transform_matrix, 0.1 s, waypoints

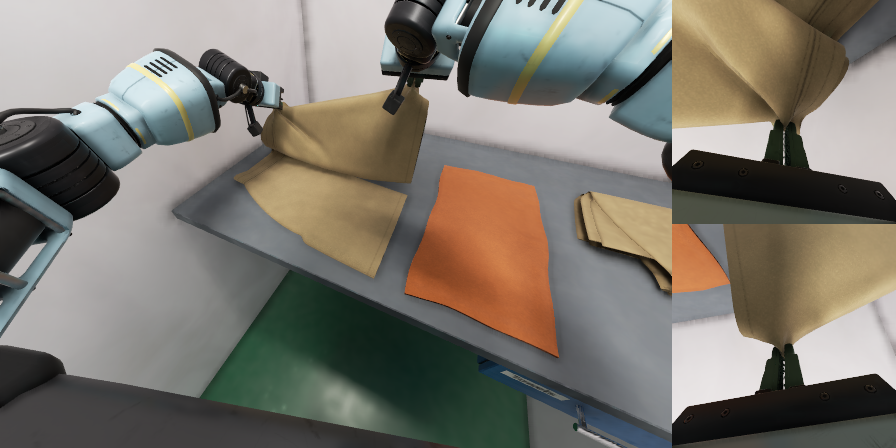R 755 -74 1088, 81 -17 -56, 19 98 -1, 4. L 857 270 986, 84 -10 -54, 12 99 1, 4. Base. Head 8 48. Camera 216 11 1230, 66 9 -74, 14 -99 0
right matrix: -0.547 0.193 0.814 0.755 0.099 0.981 -0.166 -0.074 -0.831 -0.010 -0.556 1.088; gripper: 0.004
left matrix: -0.533 0.123 0.837 0.857 0.072 0.992 -0.100 0.270 -0.843 0.007 -0.538 0.986; gripper: 0.004
base: 0.000 0.000 0.000
head: 0.141 0.838

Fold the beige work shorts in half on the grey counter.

right matrix: -0.525 0.186 0.830 0.764 0.083 0.982 -0.168 -0.077 -0.847 -0.019 -0.531 1.100; gripper: 0.000
left matrix: -0.503 0.123 0.856 0.865 0.064 0.992 -0.105 0.267 -0.862 0.002 -0.507 0.994; gripper: 0.000
head: 0.159 0.828
